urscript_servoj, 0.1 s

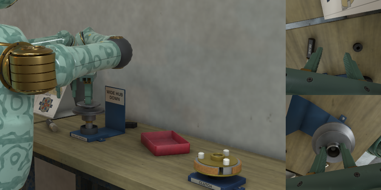R joints 102 -5 -88 69 -125 113 -98, 494 83 137, 0 0 -100, -71 -70 0, 32. L joints 89 47 -73 83 124 -122 -36, 560 310 112, 0 0 -100, 92 -38 0, 50. Torso joints 297. Base. Camera -503 -1181 472, 69 69 -19, 71 -71 1
servoj([1.7774, -0.0881, -1.5430, 1.1974, -2.1786, 1.9683, -1.7107]) # right
rq_move(181) # right
servoj([1.5515, 0.8161, -1.2826, 1.4536, 2.1606, -2.1209, -0.6263]) # left
rq_move(139) # left
set_torso([0.297])
set_base([0.000, 0.000, 0.0000])

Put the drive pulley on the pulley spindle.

servoj([1.7455, -0.0838, -1.5564, 1.2097, -2.1885, 1.9394, -1.6896]) # right
rq_move(206) # right
servoj([1.5513, 0.8186, -1.2828, 1.4588, 2.1606, -2.1201, -0.6239]) # left
set_base([0.000, 0.000, -0.0002])
